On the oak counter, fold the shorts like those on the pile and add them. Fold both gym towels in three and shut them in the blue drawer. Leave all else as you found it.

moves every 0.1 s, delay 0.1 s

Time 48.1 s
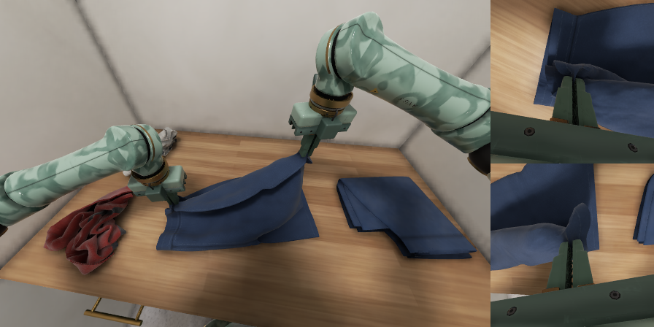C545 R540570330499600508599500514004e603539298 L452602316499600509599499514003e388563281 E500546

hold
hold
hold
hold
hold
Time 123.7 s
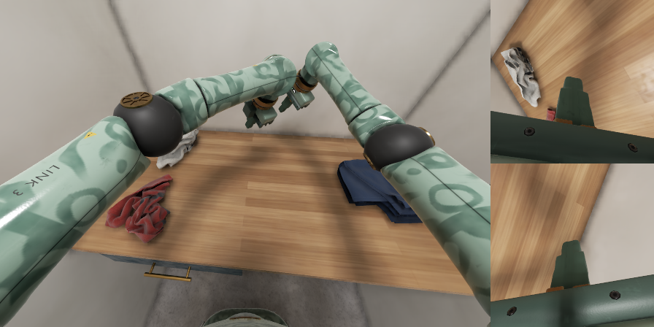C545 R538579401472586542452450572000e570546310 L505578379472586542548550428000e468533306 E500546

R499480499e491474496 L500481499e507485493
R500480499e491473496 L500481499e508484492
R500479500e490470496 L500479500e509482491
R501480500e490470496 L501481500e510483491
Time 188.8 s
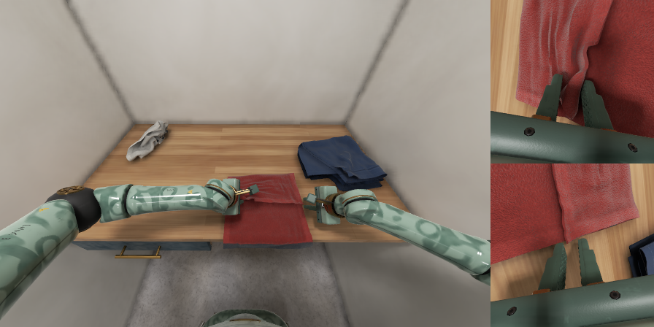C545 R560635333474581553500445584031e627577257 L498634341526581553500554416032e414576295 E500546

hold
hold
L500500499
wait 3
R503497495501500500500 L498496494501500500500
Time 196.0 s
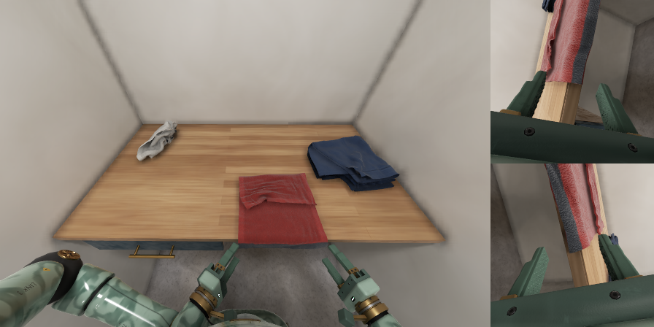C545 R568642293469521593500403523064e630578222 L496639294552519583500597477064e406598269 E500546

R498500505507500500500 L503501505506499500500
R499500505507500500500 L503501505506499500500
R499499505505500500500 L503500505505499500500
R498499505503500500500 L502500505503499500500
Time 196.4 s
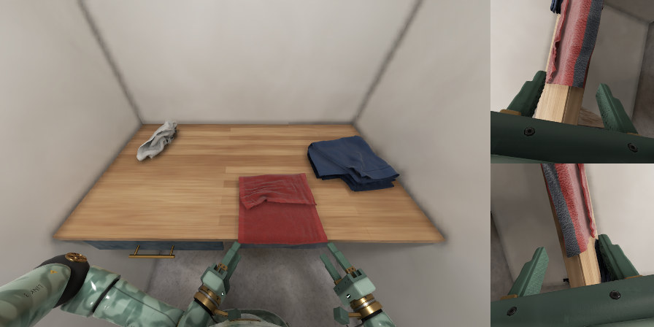C545 R567642295469513594500401513064e628582222 L498640296551512585500599486064e409600268 E500546

R498499505502500500500 L503500505502500500500
R498499505 L503500505
R498500505501500500500 L503500505
R499500504 L503500505
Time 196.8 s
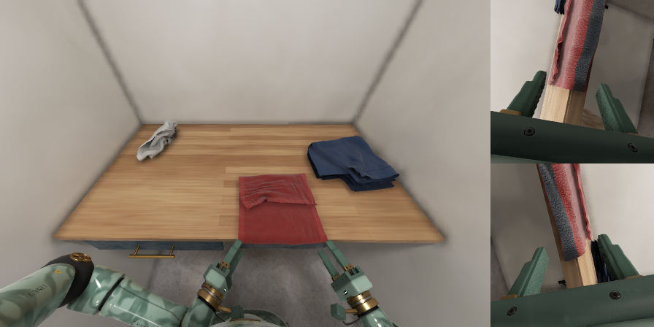C545 R566642298469510594500401511064e626583223 L499640298550510586500599488064e410600269 E500546

R499500504 L503500505e504499505
R499499505 L503500505e504499505
R498499505 L502500505e503499504
R498499504 L502500505e503499503
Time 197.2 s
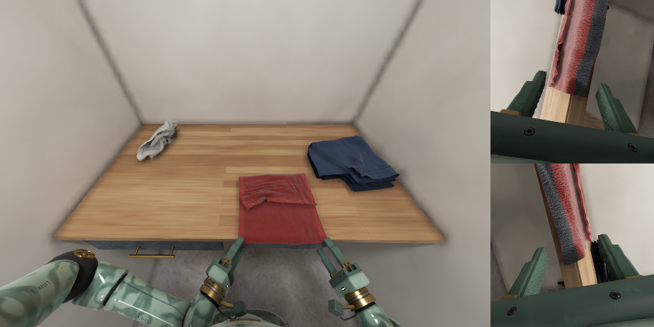C545 R566642300469510595500401510064e626584223 L500640301550510586500599488064e412600271 E500546

R499500503 L502500504
hold
hold
hold
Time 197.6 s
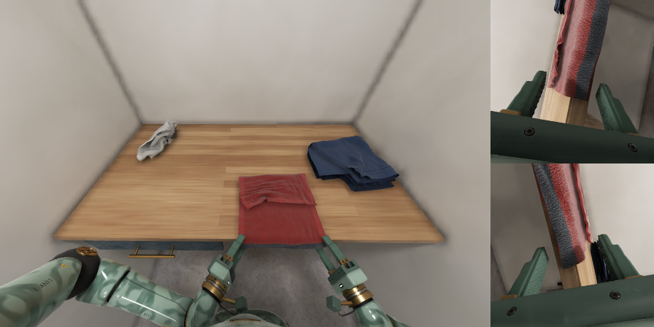C545 R565642301469510595500401510064e626584224 L501640302550510586500599488064e412599272 E500546

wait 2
R500499501 L501499501
R501499502 L502499502
R502499503 L502499502500499500500
R503499503 L501499502
L501499502
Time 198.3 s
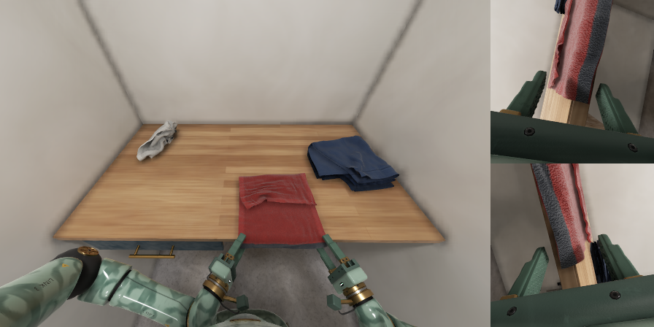C545 R566642302469510595500401510064e626584224 L501640303550510586500599488064e413600272 E500546

hold
R500500500
hold
R500500500500501500500
hold
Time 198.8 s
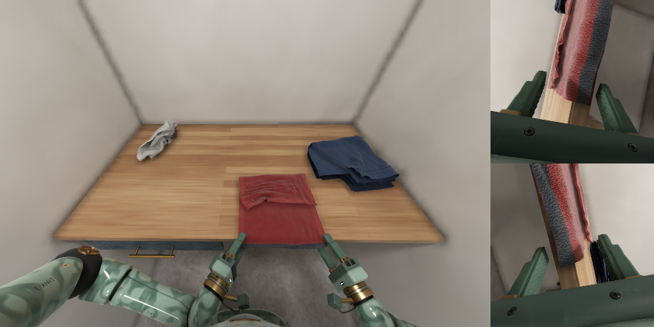C545 R566642302469510595500401510064e626584224 L502640303550510586500599488064e413600272 E500546

R500499500500500500492 L500500499500500500492
hold
R500500499500500500492
L500499500500500500492
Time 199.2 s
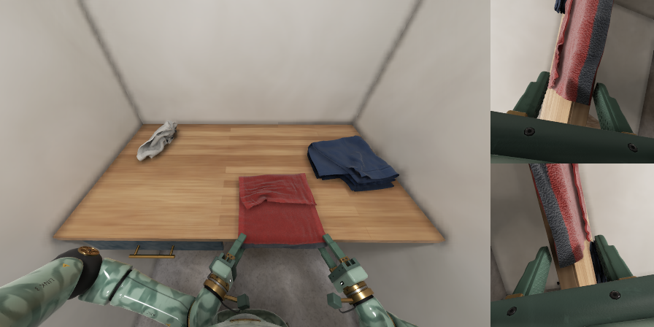C545 R566642302469510595500401510051e626584224 L502640303550510586500599488056e413600272 E500546

R500500500500500500492
L499500500500500500492
R500499500500500500492
L500500500500500500492
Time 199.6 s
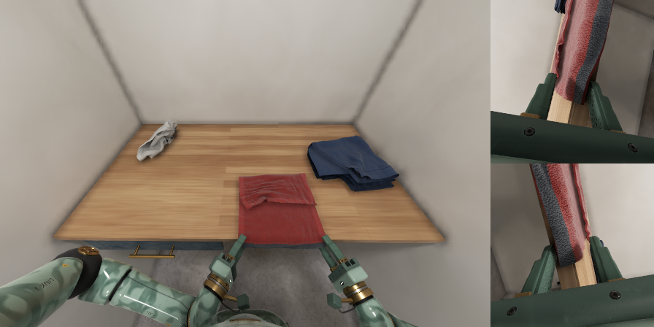C545 R566642302469510595500401510035e626584224 L501640303550510586500599488040e413600272 E500546

R500500499500500500492
R500500500 L500499500500500500492
R499500500500500500492
L500500500500500500492
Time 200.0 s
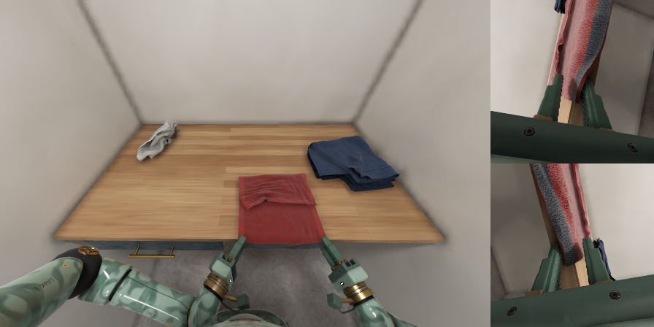C545 R566642302469510595500401510019e626584224 L501640303550510586500599488024e413600272 E500546

R500499500500500499492 L500500500
L500499500500500500493
R500499501500500500495
L500499501501500500497
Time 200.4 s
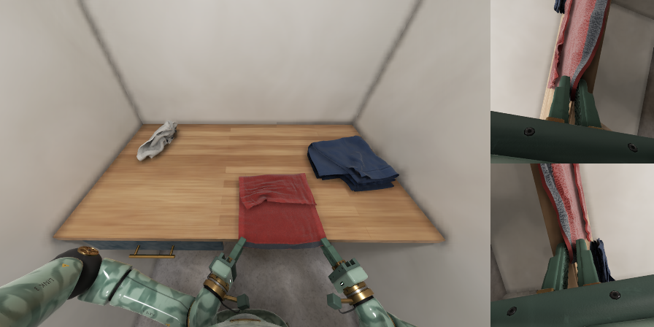C545 R566642302469510595500401511007e626584224 L501640303550511586500599488008e413600272 E500546

R500499501500500500497
L500500500500500500497
hold
hold
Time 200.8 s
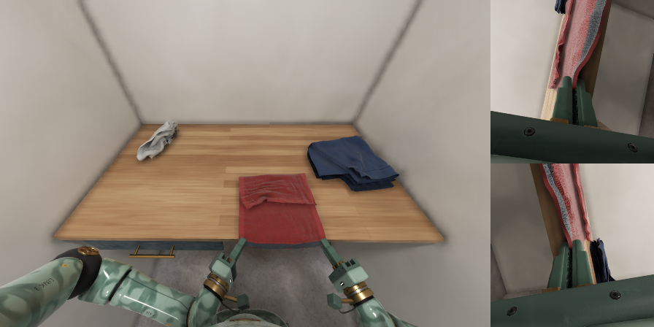C545 R566642302469510595500401511003e626584224 L501640303550510586500599488002e413600272 E500546

R500500501500500500497
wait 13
R500496501497500500500 L500496500497499500500
R500492501494501500500 L500492499494499501500
R500489500492501500500 L500489499493499501500
R499489499492500501500 L500489499493499500500
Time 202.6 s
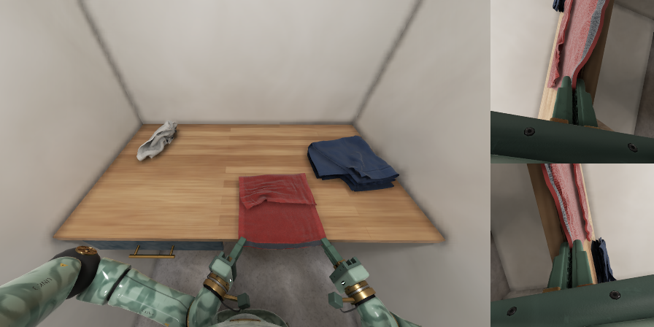C545 R566639302470516594500401516003e629580224 L501638303549515586499598483002e411598272 E500546

R499489499492500501500 L500489499492498500500
R499490499491500500500 L500489499491498500500
R500489501490500500500 L500489500491499501500
R499489503490500500500 L500489503491499501500e497493507
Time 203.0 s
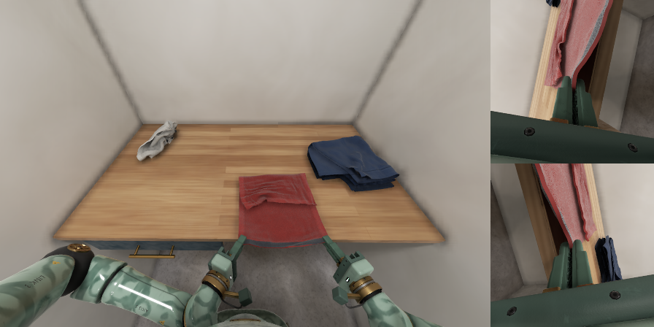C545 R566635302471527592500404529003e633573226 L501633303547526585500596471002e409597273 E500546

R499489505490500500500 L500489506490498501500e498493509
R500488508489500500500 L500489508489497501500
R500488510489500500500 L500489511488498501500
R500488512488500500500 L500488512488498501500
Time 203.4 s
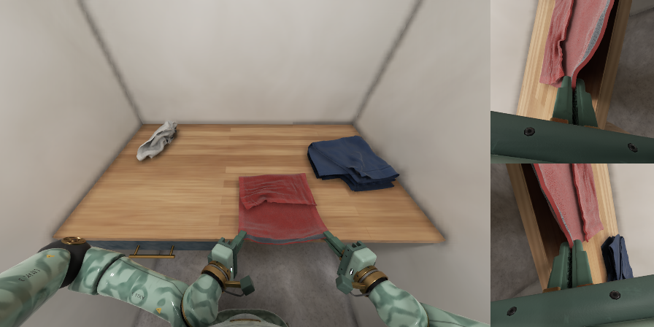C545 R566630305471541586500410543003e636567230 L501629305543539581499590457002e408594276 E500546

R500488513487500500500 L500488513487498501500
R500488514486500500500 L500488514487498501500
R500488514486500500500 L500488515486498502500
R500488515486500500500 L500488516485498502500
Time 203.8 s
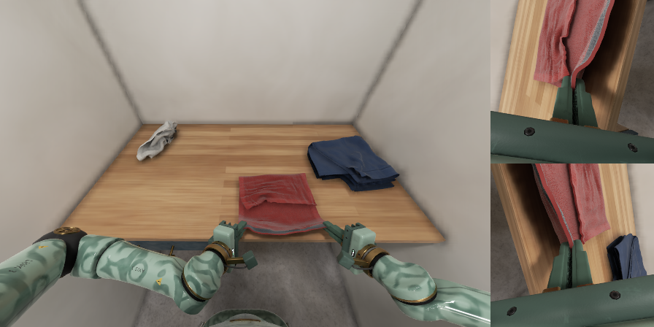C545 R566626310471554579500418557003e638562235 L501624310541552575500582443002e408590280 E500546

R500489517485500500500 L500489517485498502500e505482519
R500489518484500500500 L500489518485498502500
R500490519484500501500 L500490520484498503500
R500491520484500501500 L500491521484498503500
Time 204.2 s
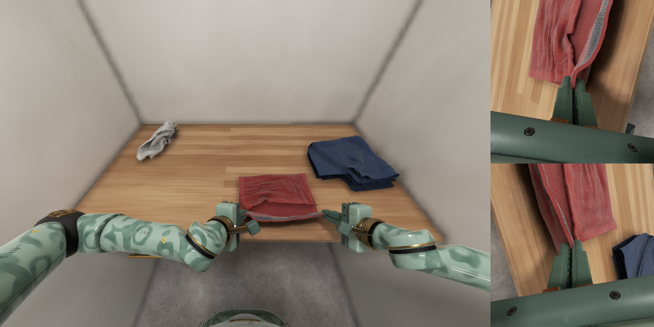C545 R566621318471571564500433574003e638559244 L501619319536570562500567425002e409581289 E500546

R500492522484500500500 L500492522484498503500
R500493522483500500500 L500493522483498503500
R499494522483500500500 L501494522483499502500
R499496523483500500500 L500496523484499502500
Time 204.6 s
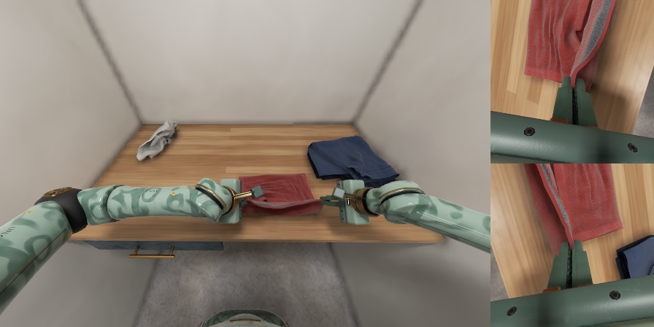C545 R567617328471584546500452588003e634563255 L502616329531584545500547412002e413572296 E500546

R499499523485500500500 L500498522485499502500
R499501522487500500500 L500501521486499502500
R499504521488500499500 L501505520488499501500
R500507521488500498500 L500508518489500501500
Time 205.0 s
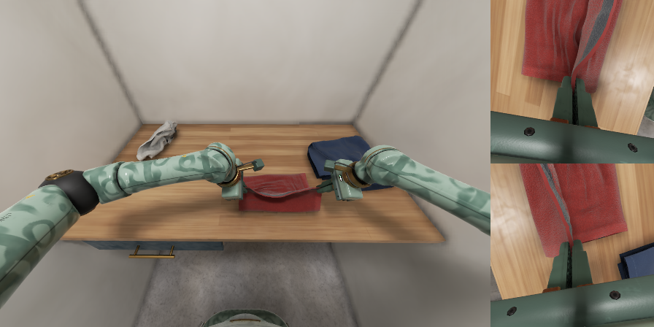C545 R566617337471592527500471596003e627567268 L502616338528592527500528404002e418568301 E500546

R500510521489501498500 L500510517489500501500
R500511520490501499500 L500510517490500501500
R500510518491501499500 L500511516490500501500
R500510516491500499500 L500511514491500501500
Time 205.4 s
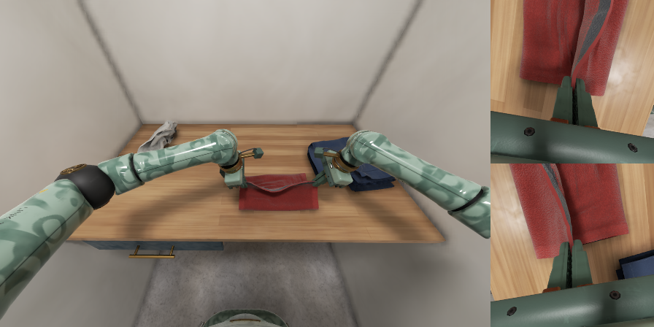C545 R566621345473595514500485599003e620569276 L502619345527595514500514401002e423567302 E500546

R500511514492500499500 L500511513492499501500
R500511513493500499500 L499511513493500501500
R500511512494500499500 L500511512494500500500
R500511511494500500500 L500512511494500500500
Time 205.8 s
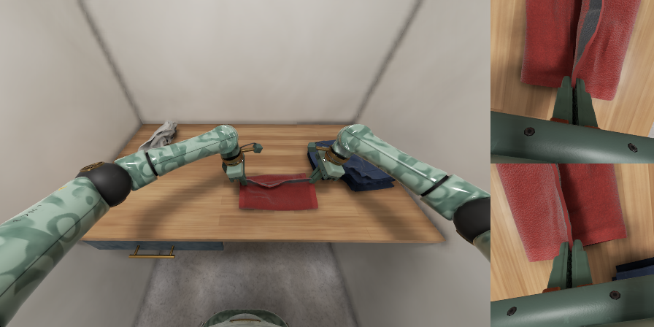C545 R566627352474597501500499600003e610570287 L501625351526597501500501400002e433568304 E500546

R500511510494500500500 L500512510494500500500
R500510510495501500500 L500511510495500500500
R500510510496501500500 L500510509496500500500
R500510509498500499500 L500510508
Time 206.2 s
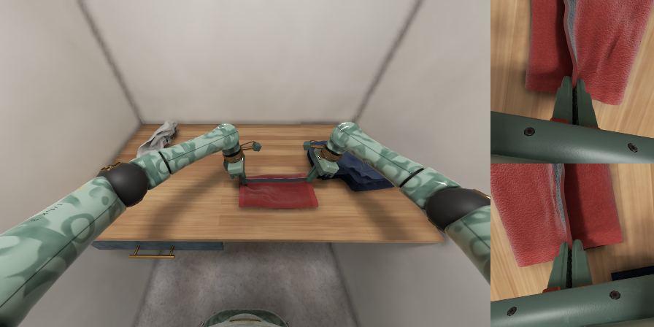C545 R566631357473596493500507600003e602571292 L502630356526596493500493400002e442568305 E500546

R500510509498500499500 L500510508498499500500
R500509507 L500510507498499500500
R500505504499500500500 L500506504
hold
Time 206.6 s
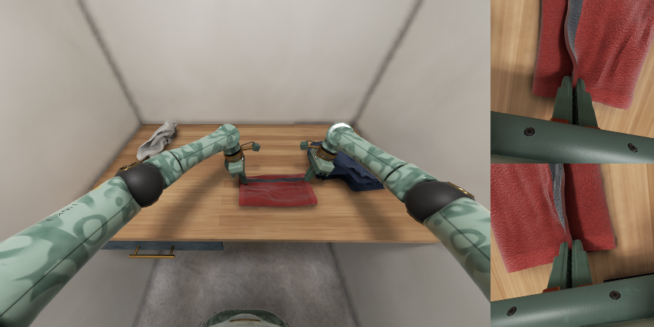C545 R566636360474596491500510600003e596571295 L502634359526596490500489401002e449568304 E500546

hold
hold
R500500502 L500500502
R500501504 L500500505501500500500
